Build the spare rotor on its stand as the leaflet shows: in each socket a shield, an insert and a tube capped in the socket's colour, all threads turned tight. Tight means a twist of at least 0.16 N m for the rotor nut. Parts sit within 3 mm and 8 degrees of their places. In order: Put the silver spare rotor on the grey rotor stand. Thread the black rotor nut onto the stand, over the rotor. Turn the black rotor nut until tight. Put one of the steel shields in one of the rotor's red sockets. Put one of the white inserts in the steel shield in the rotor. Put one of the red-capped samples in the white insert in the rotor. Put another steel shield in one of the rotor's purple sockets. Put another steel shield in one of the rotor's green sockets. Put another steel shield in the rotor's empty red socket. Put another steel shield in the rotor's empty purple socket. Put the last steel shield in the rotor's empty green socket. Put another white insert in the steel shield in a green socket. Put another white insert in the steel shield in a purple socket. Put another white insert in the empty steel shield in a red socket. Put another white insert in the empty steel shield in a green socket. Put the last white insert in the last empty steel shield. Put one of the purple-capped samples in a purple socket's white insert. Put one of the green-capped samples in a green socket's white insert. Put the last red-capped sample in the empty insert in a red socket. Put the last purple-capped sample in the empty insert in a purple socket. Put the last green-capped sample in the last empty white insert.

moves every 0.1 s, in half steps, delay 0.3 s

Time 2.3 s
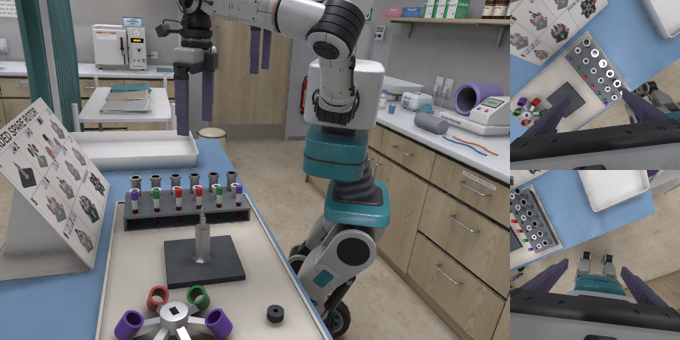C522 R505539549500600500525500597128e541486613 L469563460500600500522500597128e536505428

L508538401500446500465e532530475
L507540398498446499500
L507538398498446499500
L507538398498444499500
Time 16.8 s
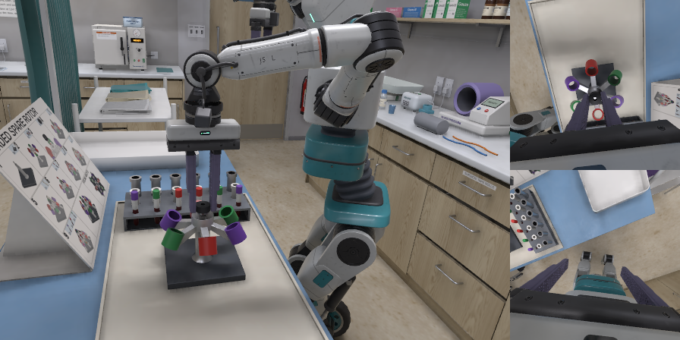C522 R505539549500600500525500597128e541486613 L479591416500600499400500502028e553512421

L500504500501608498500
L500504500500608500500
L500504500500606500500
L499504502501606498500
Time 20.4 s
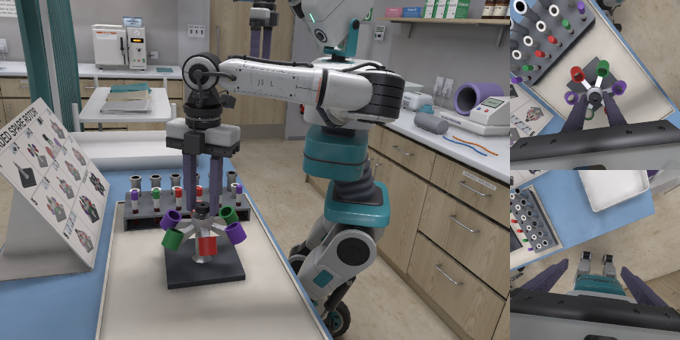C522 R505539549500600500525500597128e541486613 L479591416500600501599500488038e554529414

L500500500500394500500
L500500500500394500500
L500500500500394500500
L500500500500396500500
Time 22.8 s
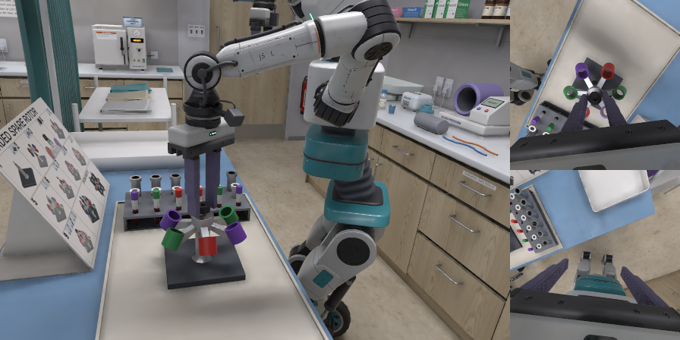C522 R505539549500600500525500597128e541486613 L479591416500600500441500419038e551504426

hold
hold
hold
L500500500498508499500
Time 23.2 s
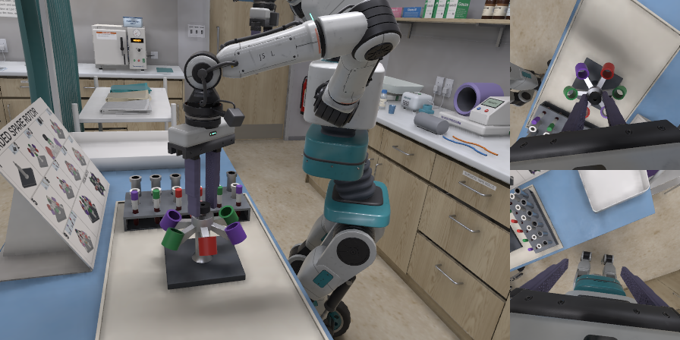C522 R505539549500600500525500597128e541486613 L479591416500600500440500420028e551504426

L500500500500544500500
L500500500500584500500
L500500500500604500500
L500500500500606500500e509528482
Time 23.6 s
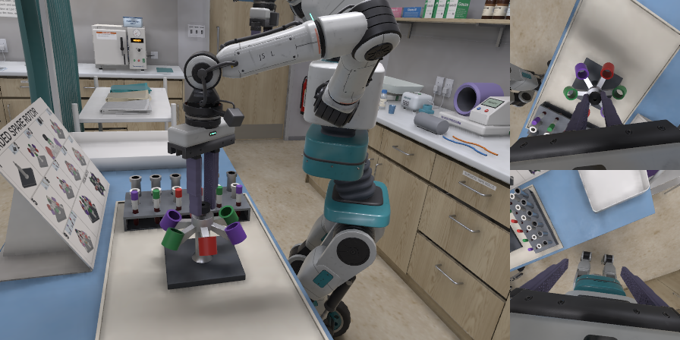C522 R505539549500600500525500597128e541486613 L479591416500600500435500424028e551505425

L500500500500606500500
L500500500500606500500
L500500500500606500500
L500500500500606500500
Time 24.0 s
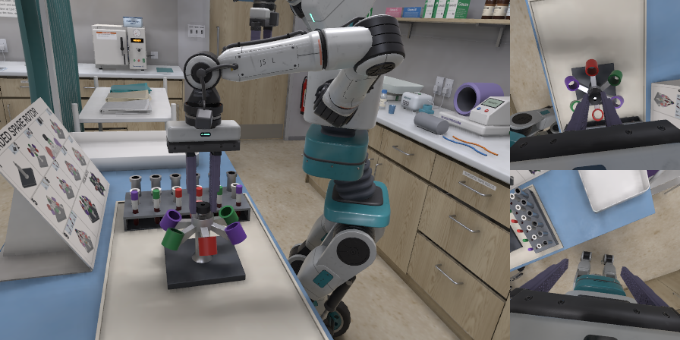C522 R505539549500600500525500597128e541486613 L479591416500600500400500501028e554512421

L500500500500606500500
L500500500500606500500
L500500500500606500500
L499500502500606500500
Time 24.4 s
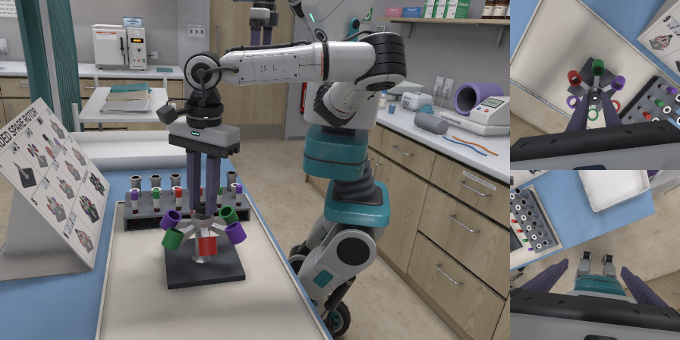C522 R505539549500600500525500597128e541486613 L479591416499600500432500573028e555518418

L499500502500606500500
L499500502500606500500
L499500502500606500500
L499500502500606500500
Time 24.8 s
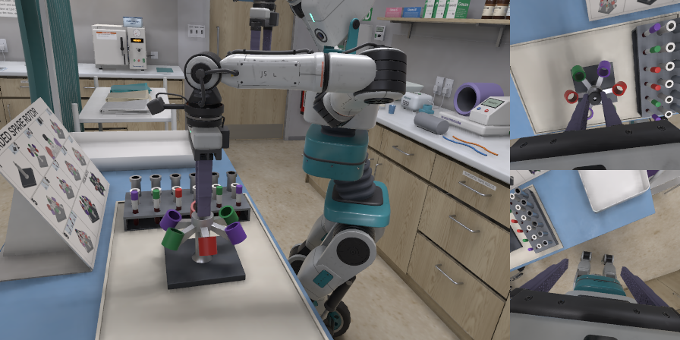C522 R505539549500600500525500597128e541486613 L479591416499600500496500600028e555523416

L499500502500606500500
L499500502500606500500
L499500502500606500500
L499500502500606500500
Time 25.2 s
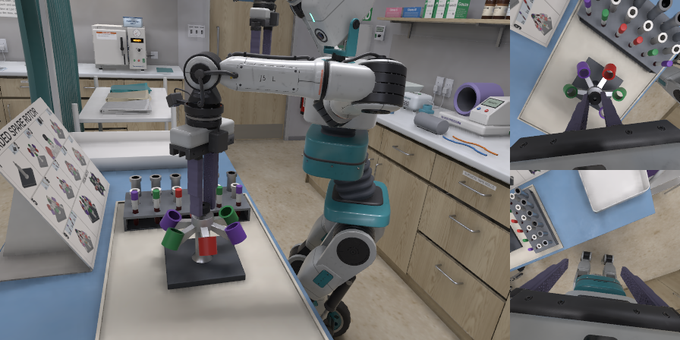C522 R505539549500600500525500597128e541486613 L479591416500600501576500565028e555527414

L499500502500606500500
L499500502500606500500
L499500502500606500500
L499500502500606500500
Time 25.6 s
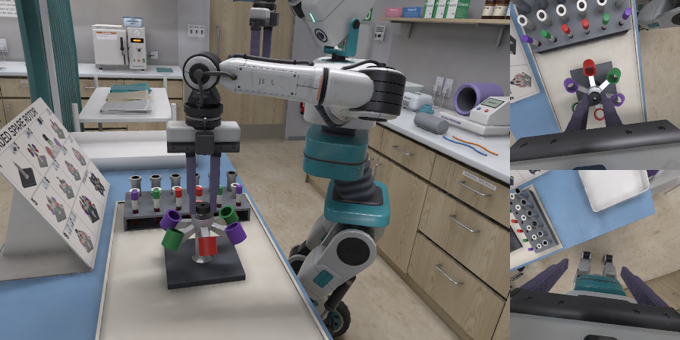C522 R505539549500600500525500597128e541486613 L479591416500600501600500499028e554530414

L500500500500608500500
L500500500500600500500
L500500500500560500500
L500500500500520500500
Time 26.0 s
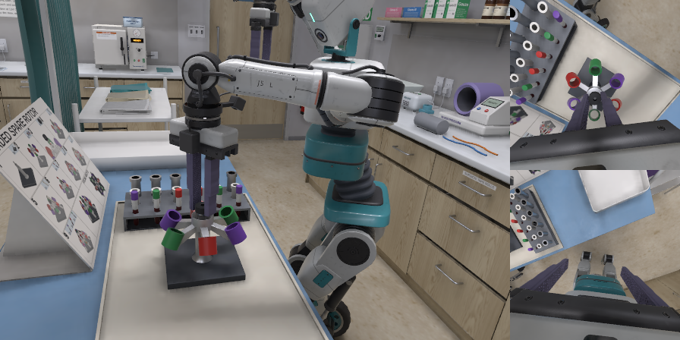C522 R505539549500600500525500597128e541486613 L479591416500600501560500420028e554532413

hold
hold
L500500500500500500510
hold
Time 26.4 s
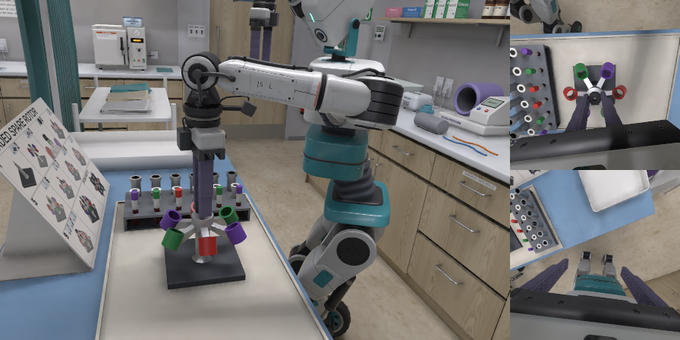C522 R505539549500600500525500597128e541486613 L479591416500600500537500407028e554533413

hold
hold
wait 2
L500500500500494500500
L500500500500456500500
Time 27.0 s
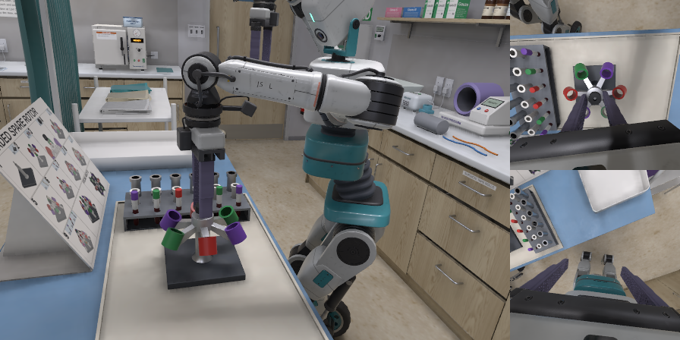C522 R505539549500600500525500597128e541486613 L479591416500600500537500407038e554533413

L500500500500416500500
L500500500498398499500
L500500500498394499500
L500500500500394500500
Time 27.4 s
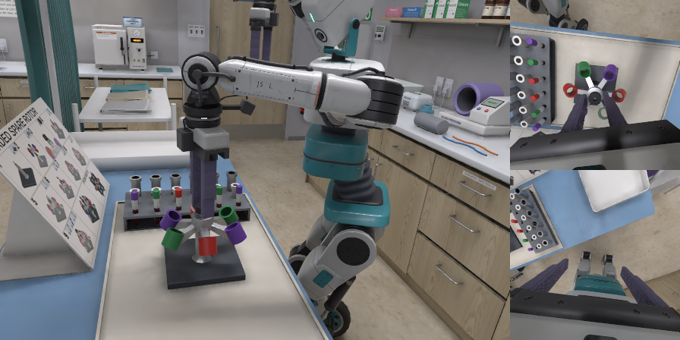C522 R505539549500600500525500597128e541486613 L479591416500600501565500424038e554532413

L502500501500394500500
L500498500499394502500
L499500502499396502500
L500500500500396500500
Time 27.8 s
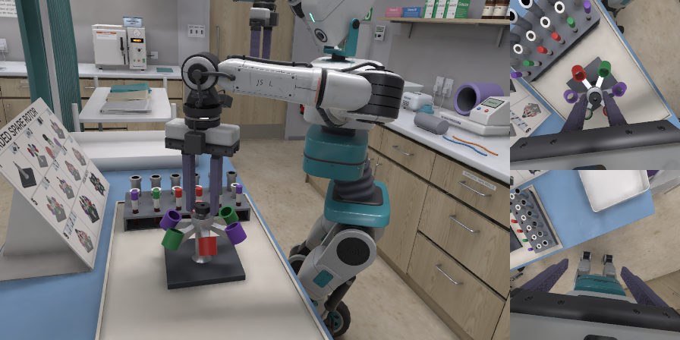C522 R505539549500600500525500597128e541486613 L479591416500600501600500495038e554530414

L500500500500394500500
L500500500500394500500
L500500500500394500500
L498498499502394501500
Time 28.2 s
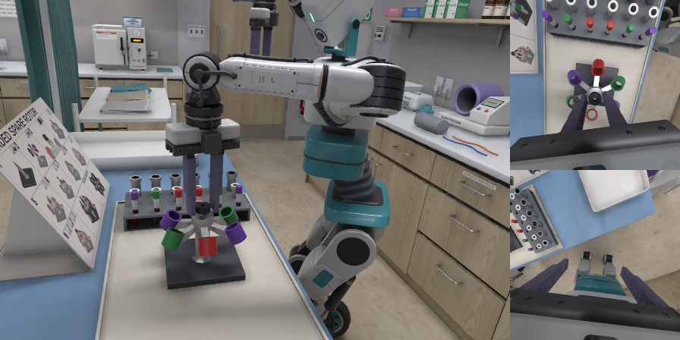C522 R505539549500600500525500597128e541486613 L479591416500600500566500575038e555527414

L500500500502394501500
L501500498500394500500e501476510
L500500500500396500500
L500498500500396500500
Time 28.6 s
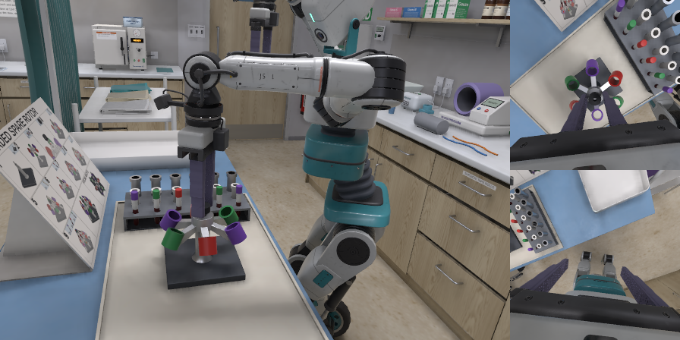C522 R505539549500600500525500597128e541486613 L479591416499600500491500600038e555523416

L500500500500394500500
L500500500500394500500
L499500502500396500500
L500500500500396500500e498470515
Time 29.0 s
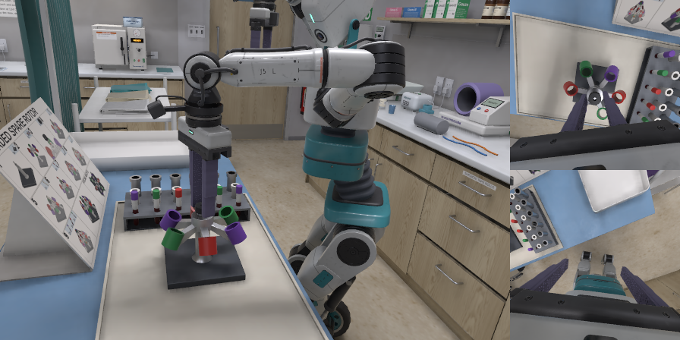C522 R505539549500600500525500597128e541486613 L479591415500600499429500570038e554518418

L500500500499394502500
L500498500499394502500
L500498500502394501500
L500500500502394501500
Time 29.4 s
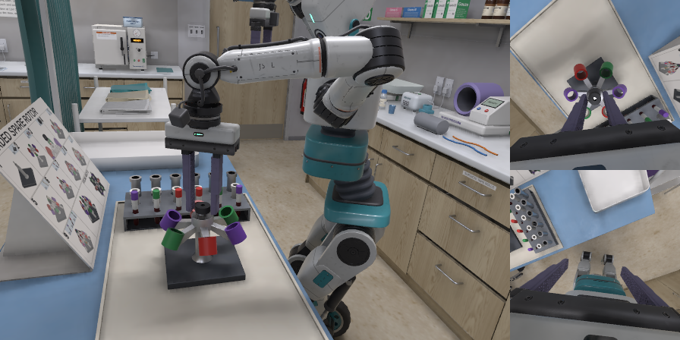C522 R505539549500600500525500597128e541486613 L479591416500600499400500497038e553512421

L500502500500402500500e491466522
L500500500500440500500
hold
hold
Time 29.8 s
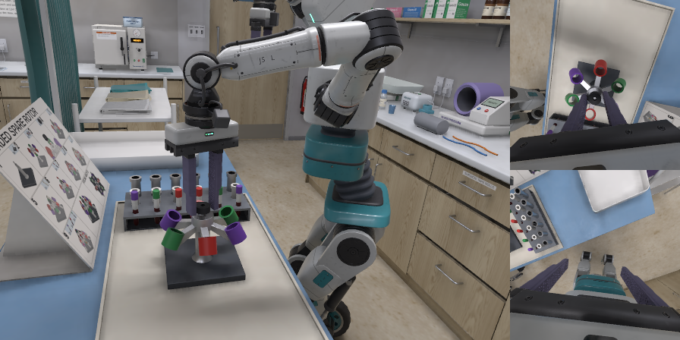C522 R505539549500600500525500597128e541486613 L479591416501600500431500427038e551506425

hold
L502500501500500500462
hold
hold
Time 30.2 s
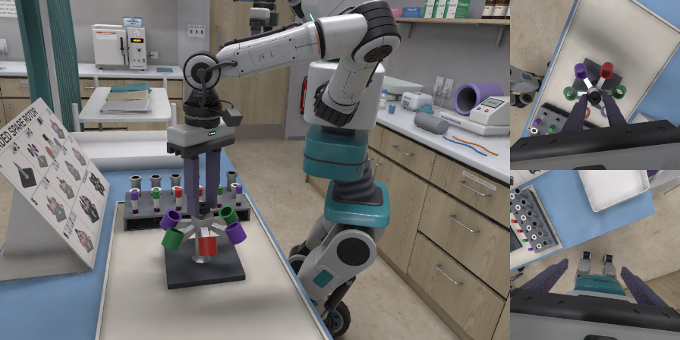C522 R505539549500600500525500597128e541486613 L479591416500600500438500422038e551505426

hold
L500500500500508500500
L500500500500546500500
L500500500500584500500
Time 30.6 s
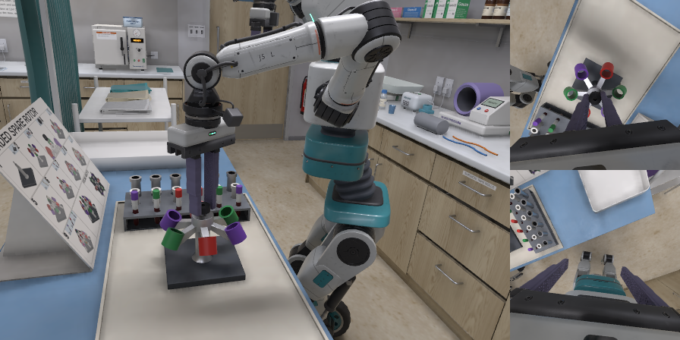C522 R505539549500600500525500597128e541486613 L479591416500600500438500421028e551505426

L500500500500602500500
L500500500500604500500
L500500500500606500500
L500500500500606500500
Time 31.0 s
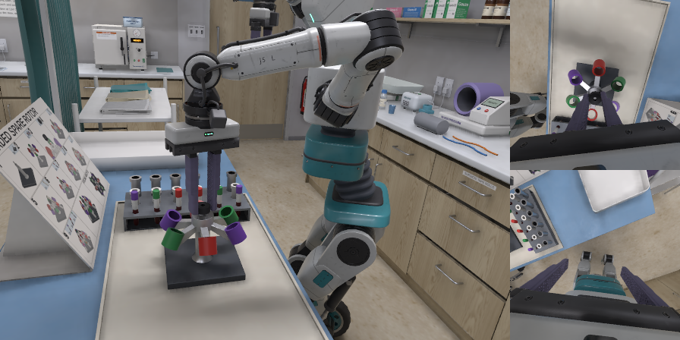C522 R505539549500600500525500597128e541486613 L479591416500600500407500464028e553510422

L500500500500604500500e505522489
L500500500500604500500
L500500500500606500500
L500500500500606500500
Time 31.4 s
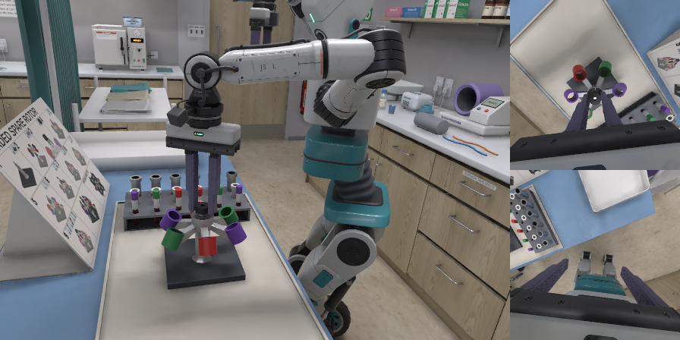C522 R505539549500600500525500597128e541486613 L479591416499600500414500551028e554516419

L500500500500606500500
L499500502500606500500
L499500502500606500500
L499500502500606500500
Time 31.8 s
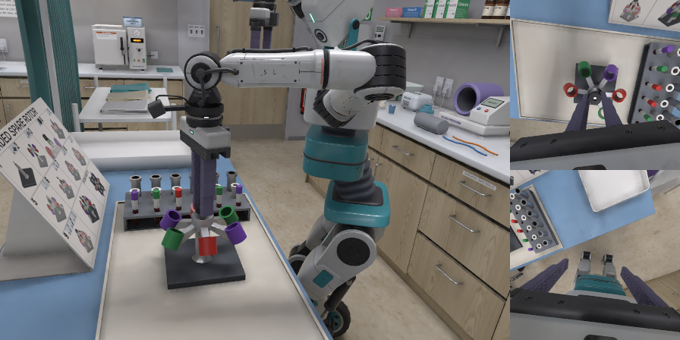C522 R505539549500600500525500597128e541486613 L479591416499600500468500595028e555521416

L499500502500604500500
L499500502500604500500
L499502502500606500500
L499502502500606500500
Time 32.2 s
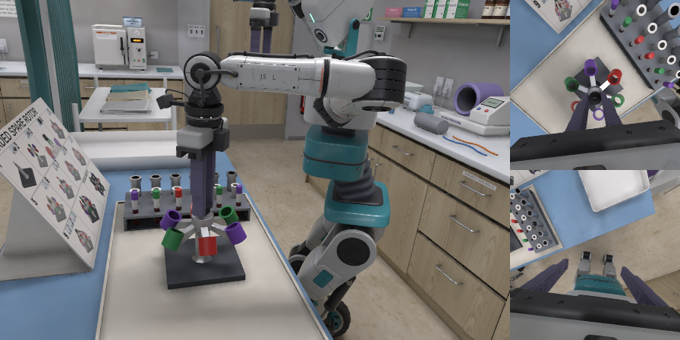C522 R505539549500600500525500597128e541486613 L479591416499600500554500584028e555526415

L499502502500606500500
L499502502500606500500
L499502502500606500500
L499502502500606500500
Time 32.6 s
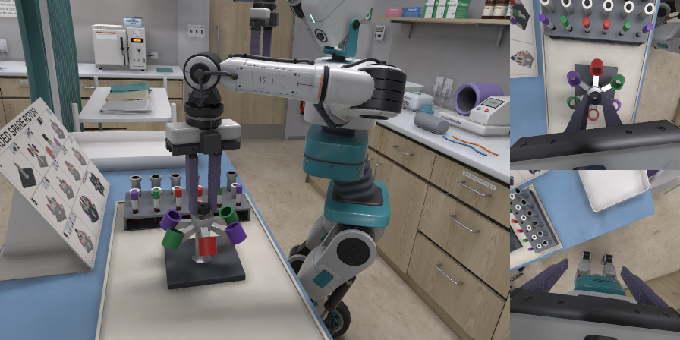C522 R505539549500600500525500597128e541486613 L479591416499600501596500528028e555529414

L499502502498606499500
L500502500498606499500
L500502500500606500500
L500502500500598500500
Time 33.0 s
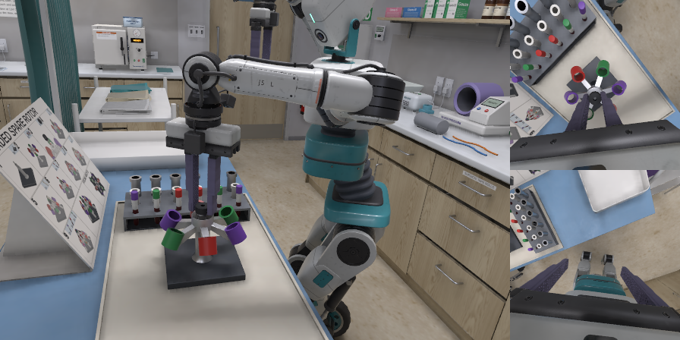C522 R505539549500600500525500597128e541486613 L479591416500600500581500442028e554532413

L500502500500560500500
L499502502500520500500
hold
hold
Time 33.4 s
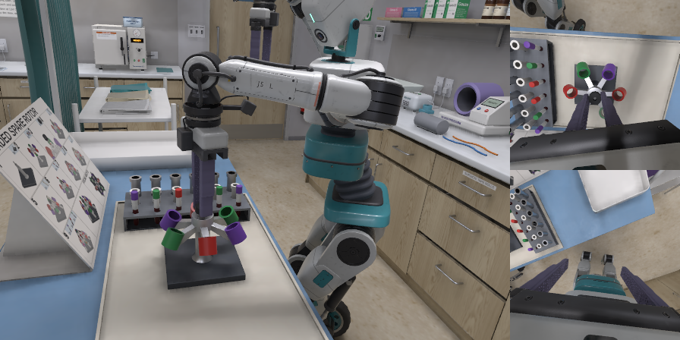C522 R505539549500600500525500597128e541486613 L479591416500600500538500408028e554533413

L500502500500500500510
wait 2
L500500500
L500498500498476499500
L500498500500434500500
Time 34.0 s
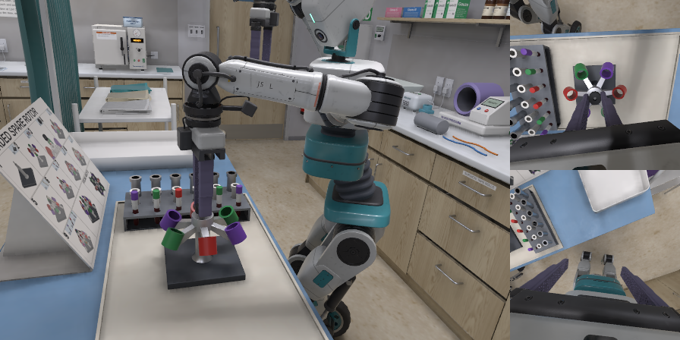C522 R505539549500600500525500597128e541486613 L479592416500600500537500407038e554533413

L500500500500404500500
L500500500500394500500
L500500500500394500500
L500500500500394500500
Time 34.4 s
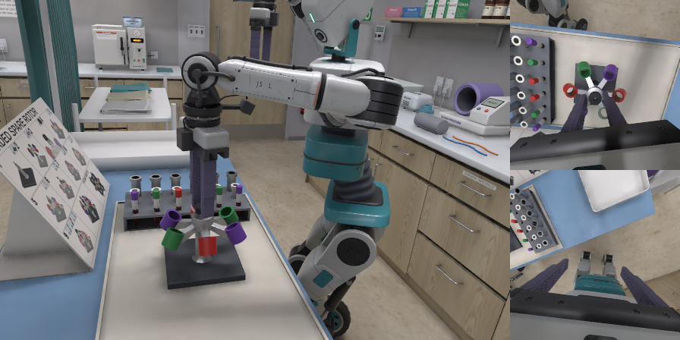C522 R505539549500600500525500597128e541486613 L479591416500600500565500424038e554532413

L500500500500394500500
L500500500500396500500
L500500500500396500500
L500500500500394500500
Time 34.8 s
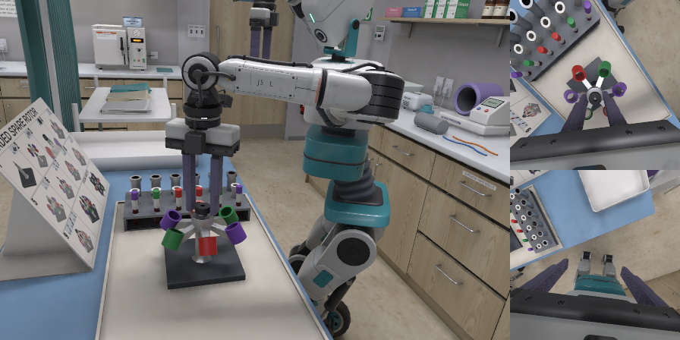C522 R505539549500600500525500597128e541486613 L479591416500600501600500495038e554530414

L500500500500394500500
L500500500500394500500
L500500500500396500500
L500500500500396500500
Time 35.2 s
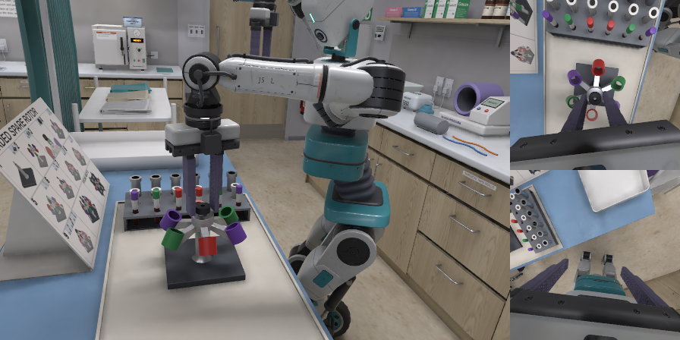C522 R505539549500600500525500597128e541486613 L479591416500600500566500575038e555527415

L500500500500394500500
L500500500500394500500
L500500500500394500500
L500500500500394500500e500472512
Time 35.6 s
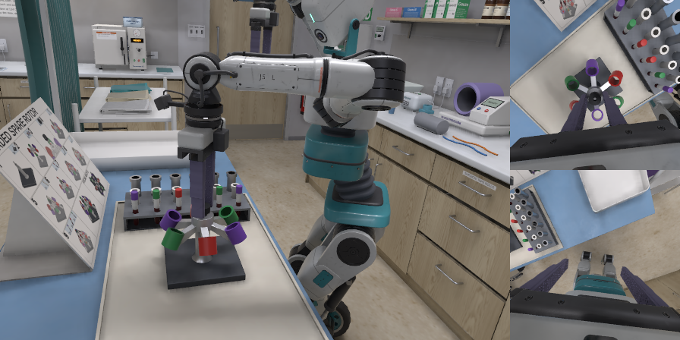C522 R505539549500600500525500597128e541486613 L479591416500600500502500600038e555523416

L500500500500396500500
L500500500500396500500
L500498500499394502500
L500500500499394502500
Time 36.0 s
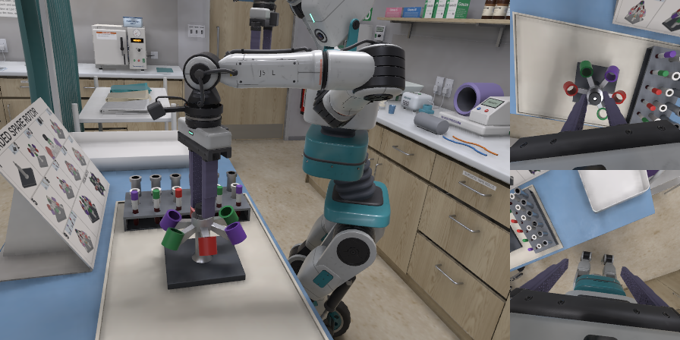C522 R505539549500600500525500597128e541486613 L479592416500600500429500570038e554518418

L500500500502394501500
L500500500502394501500
L500500500500396500500e492466521
L500500500500396500500
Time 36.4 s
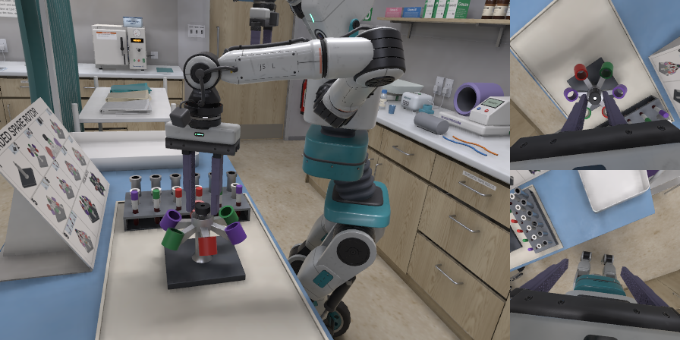C522 R505539549500600500525500597128e541486613 L479592416500600499400500497038e553513421

L500498500499418502500
L500500500499462502500
L500500500500492500500
L500500500
